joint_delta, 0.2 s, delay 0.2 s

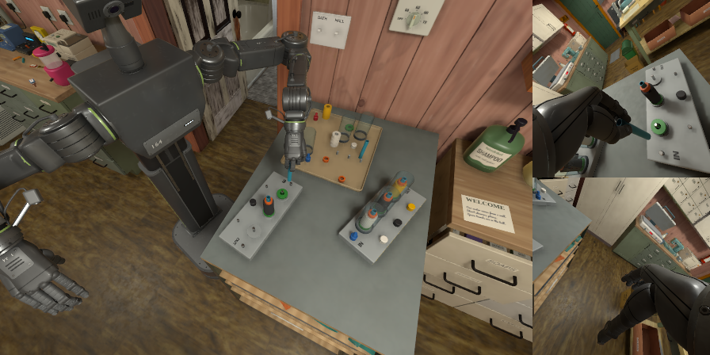R joints 109 113 -82 140 -92 79 -152, 324 -383 1174, 0 0 -100, 100 0 0, 81, tips 13 -10 103, 18 89 104, 3 90 105, -11 90 102, -24 88 86. L joints 65 73 -70 131 78 -56 8, 420 188 1051, 0 1 -100, -64 76 1, 4, tips 13 -29 104, 20 -44 105, 5 -49 105, -8 -35 47, -18 -35 43. Torso joints 801. Base. Camera 697 -198 1651, -41 41 -81, 75 67 -4

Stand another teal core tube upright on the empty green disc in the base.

R500501500501501500499500t500500500 L475452481512415504570496t500488496i498505498m500507497r500500500l500500500 B500500500
